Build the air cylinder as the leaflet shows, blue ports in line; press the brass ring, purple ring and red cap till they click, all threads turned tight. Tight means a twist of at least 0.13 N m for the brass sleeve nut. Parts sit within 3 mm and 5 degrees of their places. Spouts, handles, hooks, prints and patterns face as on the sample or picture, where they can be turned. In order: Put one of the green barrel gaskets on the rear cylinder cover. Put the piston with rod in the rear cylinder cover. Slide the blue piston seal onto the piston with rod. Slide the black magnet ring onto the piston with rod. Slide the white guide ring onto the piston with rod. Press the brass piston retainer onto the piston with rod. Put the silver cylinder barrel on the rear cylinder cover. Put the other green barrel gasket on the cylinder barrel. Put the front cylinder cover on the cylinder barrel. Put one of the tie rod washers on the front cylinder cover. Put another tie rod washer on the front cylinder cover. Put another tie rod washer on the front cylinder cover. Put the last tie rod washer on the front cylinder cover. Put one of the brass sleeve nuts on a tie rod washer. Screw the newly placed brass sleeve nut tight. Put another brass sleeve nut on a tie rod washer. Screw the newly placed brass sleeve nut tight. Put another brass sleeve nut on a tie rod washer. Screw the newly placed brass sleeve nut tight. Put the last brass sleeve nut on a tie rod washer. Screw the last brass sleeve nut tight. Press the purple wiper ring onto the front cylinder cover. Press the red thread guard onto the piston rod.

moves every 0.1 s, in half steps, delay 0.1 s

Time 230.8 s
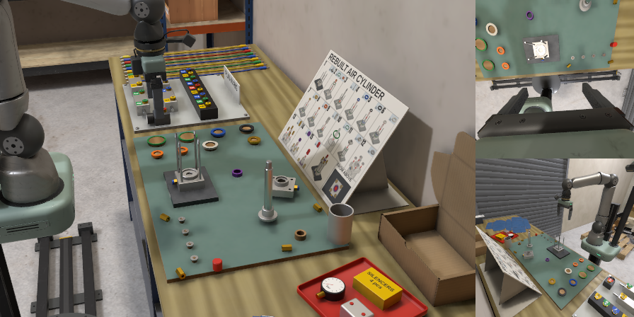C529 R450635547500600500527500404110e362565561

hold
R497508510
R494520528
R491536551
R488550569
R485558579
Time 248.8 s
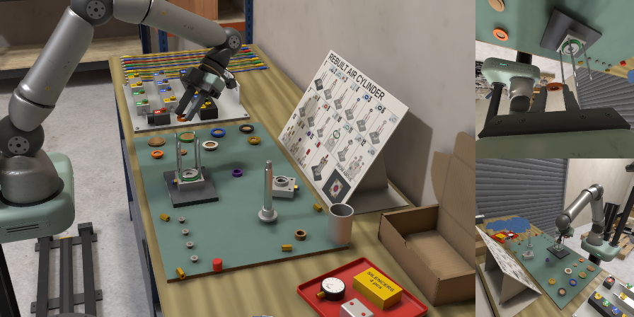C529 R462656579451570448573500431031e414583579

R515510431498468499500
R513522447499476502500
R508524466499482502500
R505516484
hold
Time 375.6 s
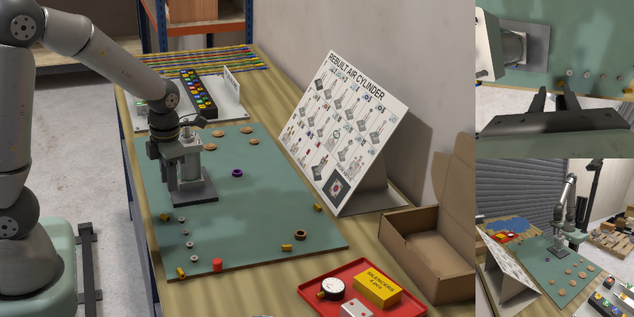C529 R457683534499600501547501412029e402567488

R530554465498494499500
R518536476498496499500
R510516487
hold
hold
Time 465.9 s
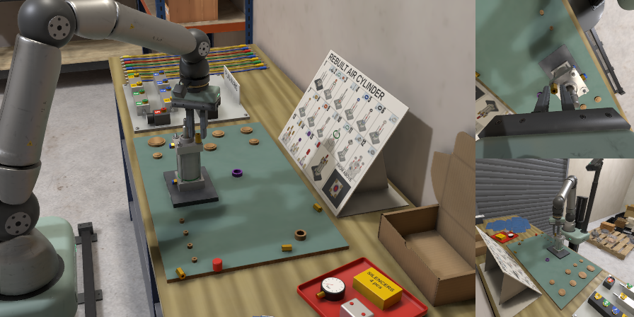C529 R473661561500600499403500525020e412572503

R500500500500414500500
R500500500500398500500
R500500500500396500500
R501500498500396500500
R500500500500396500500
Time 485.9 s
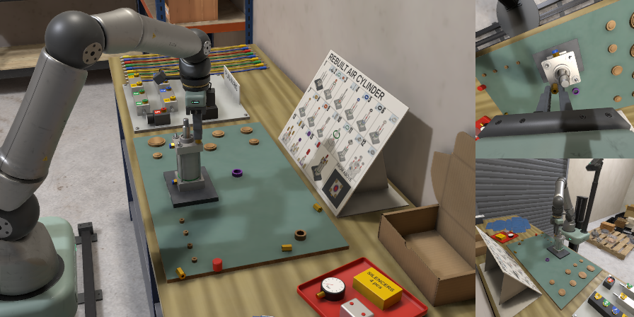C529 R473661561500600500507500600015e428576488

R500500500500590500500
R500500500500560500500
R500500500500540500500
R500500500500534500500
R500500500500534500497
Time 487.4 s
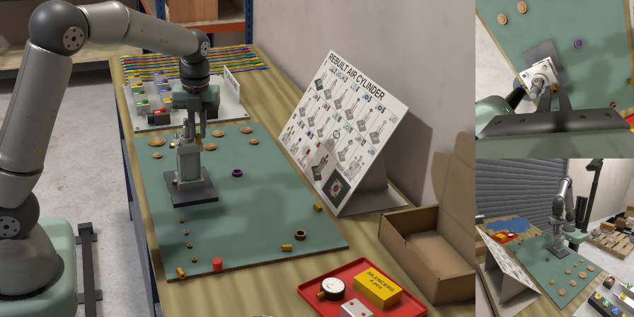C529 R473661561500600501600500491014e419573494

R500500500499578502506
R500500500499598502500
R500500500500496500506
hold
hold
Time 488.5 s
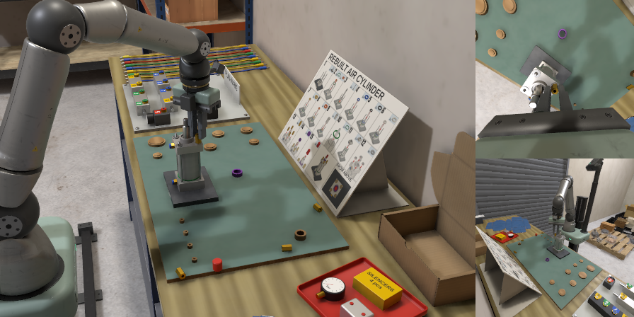C529 R473661561500600500580500440015e417573496

R500500500500580500500
R500500500500580500500
R500500500500580500500
R500500500500574500500
R500500500500548500500
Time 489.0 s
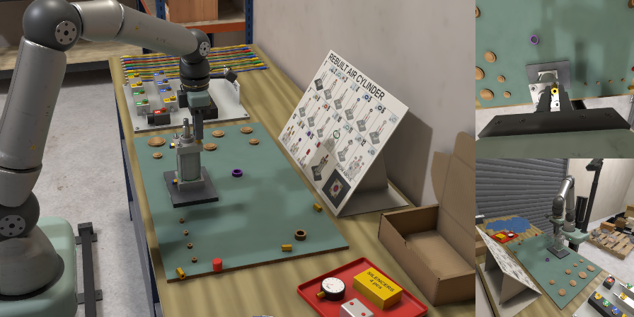C529 R473661561500600500517500401014e415572499

hold
hold
hold
R500500500502500501510
R500500500502500501505
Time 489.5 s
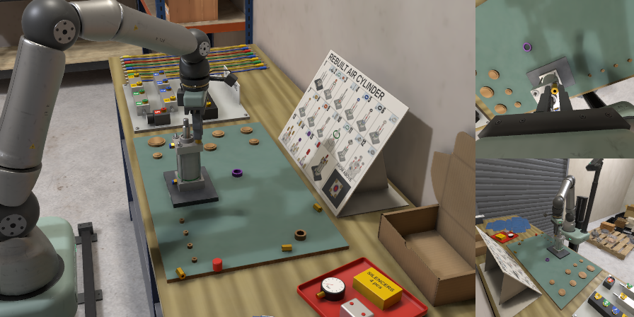C529 R473661561500600500496500400015e415572499

hold
hold
hold
hold
R500500500500466500500
R500500500498432499500
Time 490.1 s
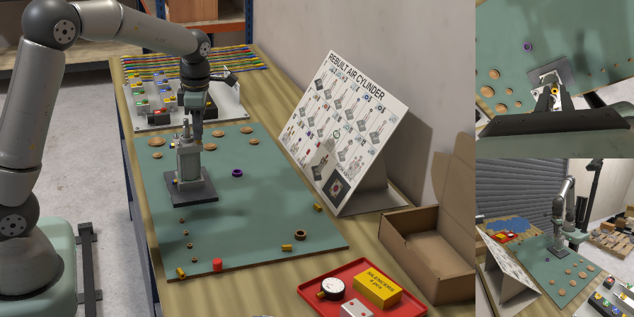C529 R473661561500600501496501400020e415572499

R500500500498422499500
R500500500500428500500
R500500500500456500500
R500500500500484500500
hold
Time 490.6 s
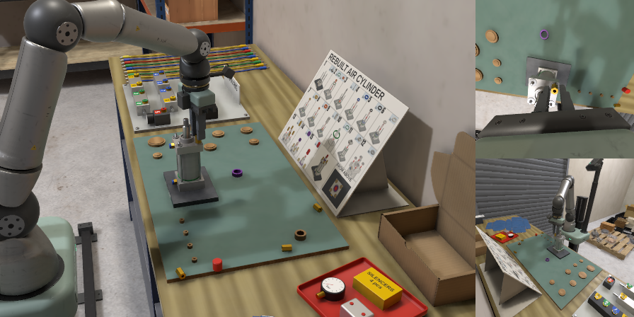C529 R473661561500600500553500415020e416572498

hold
R504482498501500498500
R512466497502494497500
R529478492505484494500
R548500486509474489500
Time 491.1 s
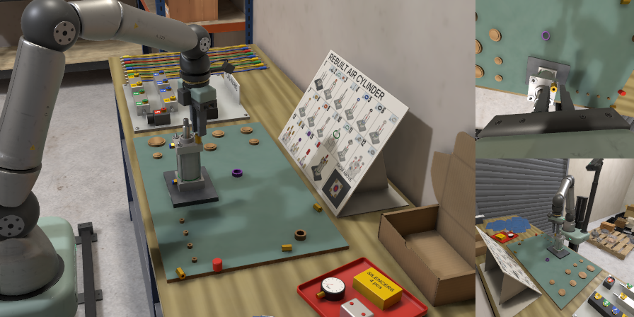C529 R474657561501600501556500417020e415572497

R556510483511470486500
R558510484513468487500
R558510484513468487500
R558512484514470488500
R555512484513470490500
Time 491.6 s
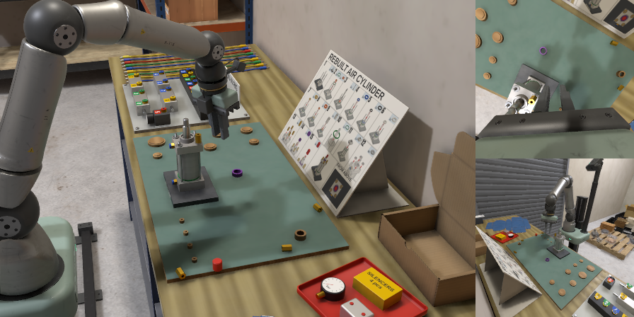C529 R489659557511599513577500436020e418572493

R556514483514468491500
R556516483516468492500
R558516484516470492510e547520465
R558520484516470492500
R556522483518468493500
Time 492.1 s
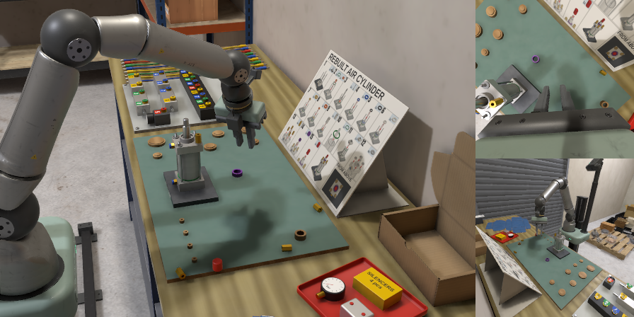C529 R505663552513594530592500461030e428576486

R557524485516468495500
R555528484518468496500
R555530484517468498500
R556532483517470498500
R558536484518470499500
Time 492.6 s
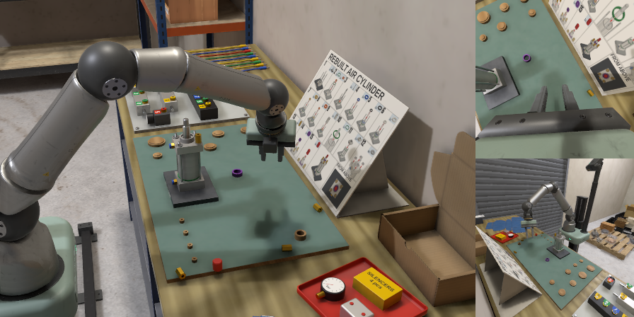C529 R520670547504588548600500491030e445587475

R558536484519468502500
R557536485518468503500
R557536485516470502500
R558536484516470502500
R555536484518470503500
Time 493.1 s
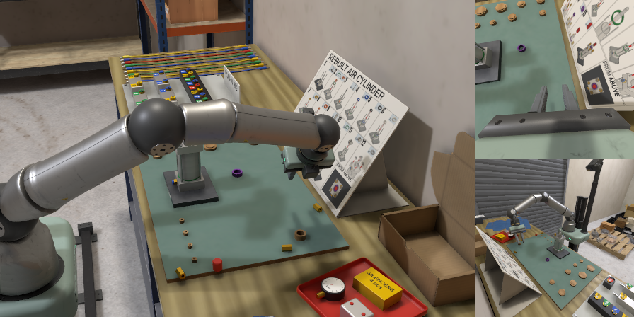C529 R536680543487578561598500521030e465612469

R547532488515474504500
R534524491510482503500
R518512496506490502500
hold
R501498498
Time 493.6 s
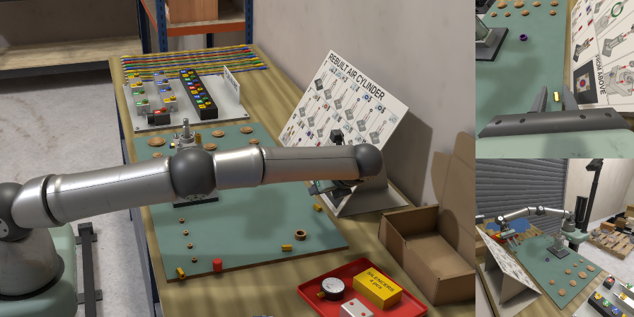C529 R547687540471570565591500541030e477639478

hold
hold
hold
hold
R500520500500496500500
R501538498500492500500
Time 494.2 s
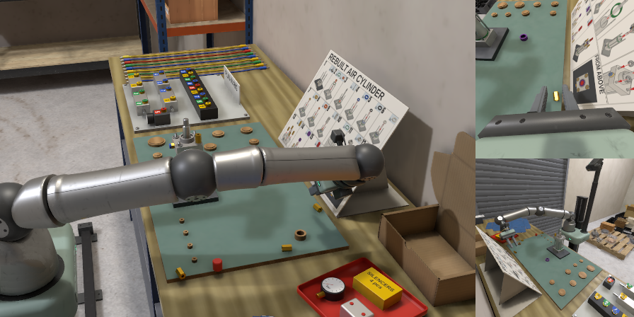C529 R547687539471570565591500541030e477639478

R503546500500492500500
R500544500
R500536500
R500526500
R500514500
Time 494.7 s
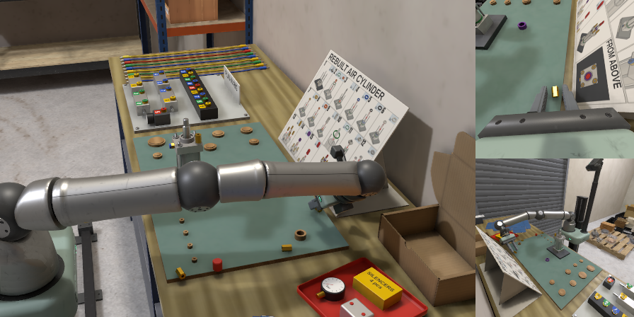C529 R547698539468570563589500546030e479648482

hold
hold
R500500500500500500495
hold
R500500500500500500495
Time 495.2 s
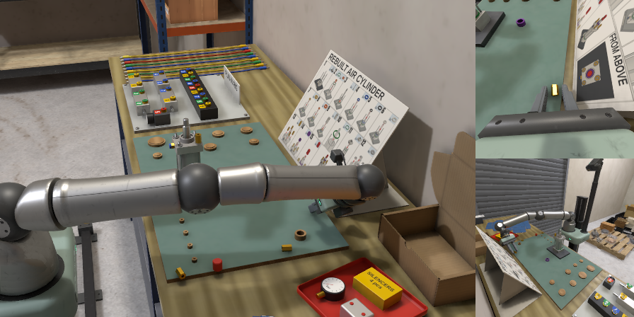C529 R547700539468570563589500546025e479649481

hold
R500498500500500500495
hold
R500500500500500500495
hold
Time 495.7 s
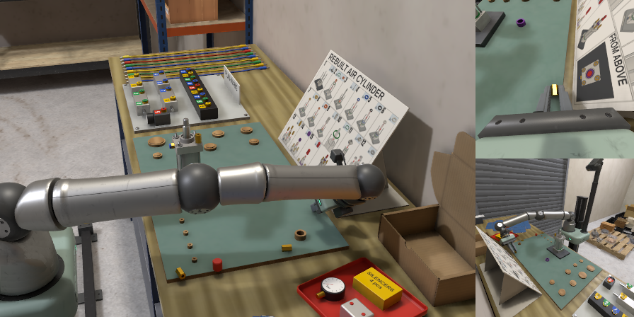C529 R547700539468570563589500546015e479649481

hold
hold
R500490500
R499478502
R494462505496500499500
R486452509492500497500
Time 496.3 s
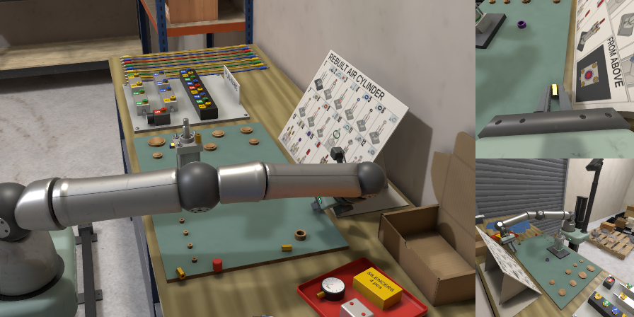C529 R547697539468570563589500545015e478648481

R467452523484500491500
R449460534475498486500
R437462540469498484500
R434462543469500484500
R434462543469500484500
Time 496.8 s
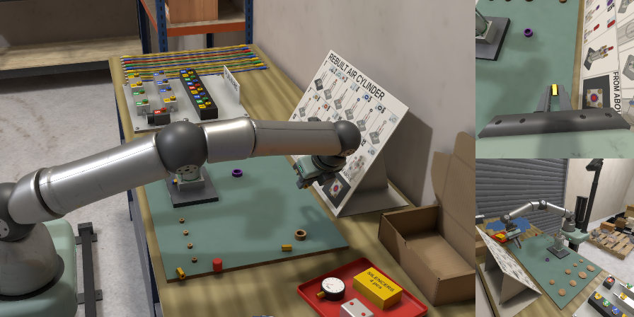C529 R537686547475583549589500546015e471621479

R434464543468498483500
R436464544468498483500
R435462546469498484500
R434462543469498484500
R434462543468498483500
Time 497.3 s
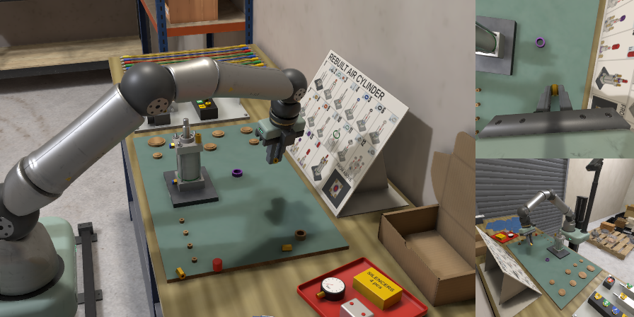C529 R519675559489597522588499547015e455598492

R436462544468500483500
R435464546469500484500
R436464544469498484500
R436464541469498484500
R434468537469498484500
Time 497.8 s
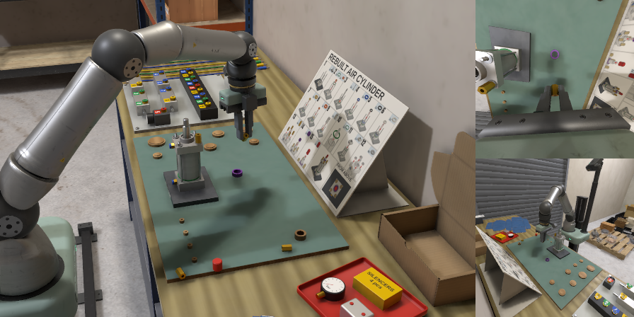C529 R500665571505600492588499548015e440589508

R431470531468500483500
R425478523469500481500
R422484513469498481500
R420490502469498484500
R418496492469498484500
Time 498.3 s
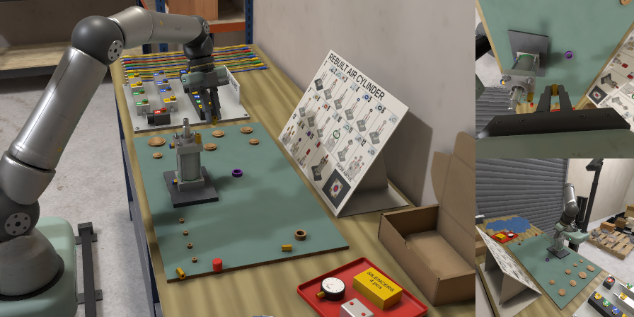C529 R480658579522591464587499550015e428586521

R414502484469500484500
R416506481472500484500
R435506483477500487500
R454504488483500492500
R476502495491500496500
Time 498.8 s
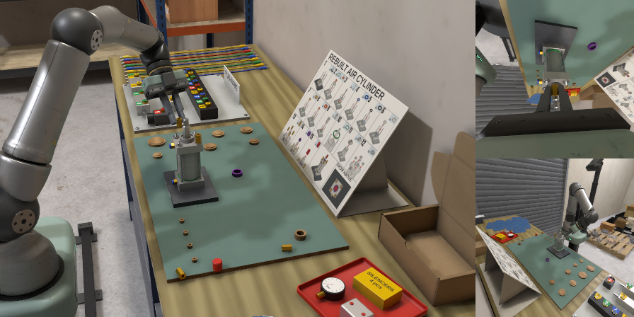C529 R459658575535574442586499551015e417584527

hold
R500500500
hold
hold
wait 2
R502500494502500501500
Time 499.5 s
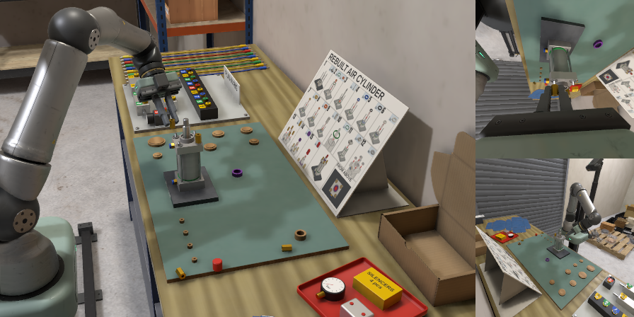C529 R456658574536571439586499551015e415584528

R507502488
R509502484
R508502486
R507502488
R506504489502500501500
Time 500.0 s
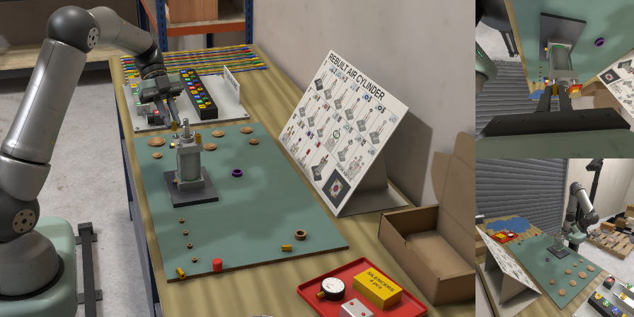C529 R457659571536571440586500551015e416583525

R504506495
R501508498
hold
hold
hold
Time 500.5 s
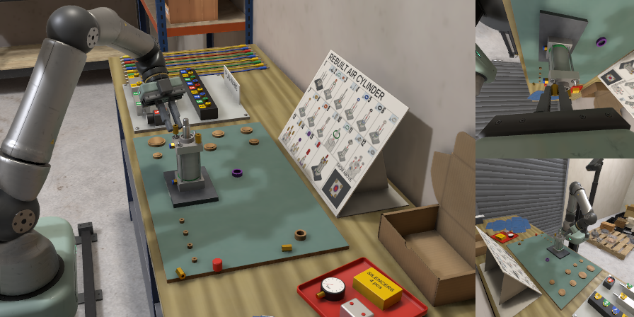C529 R458660570535572440586500551015e416583525

R500502500
R500506500
R500508500e509504502
R500508500
R500506500
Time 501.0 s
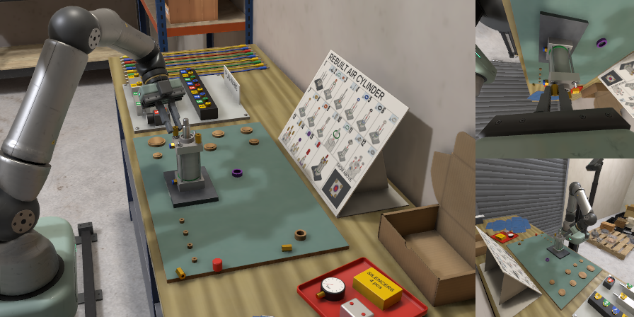C529 R458662570535572440586500551015e417583525

hold
hold
R500500500
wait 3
R500500500500500500510
R500500500500500500505
hold
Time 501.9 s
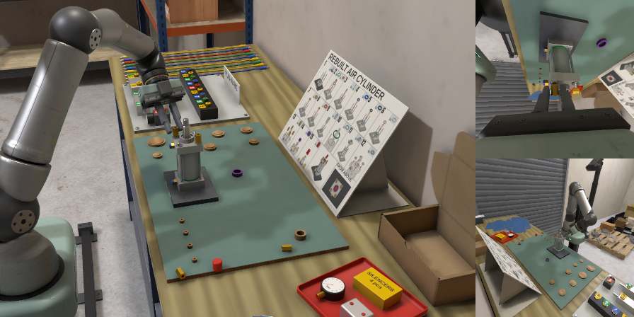C529 R458662570535572440586500551025e417583525

hold
R500500500503500502500
R500502500514500508500
R501504498523500513500
R501502498528500516500
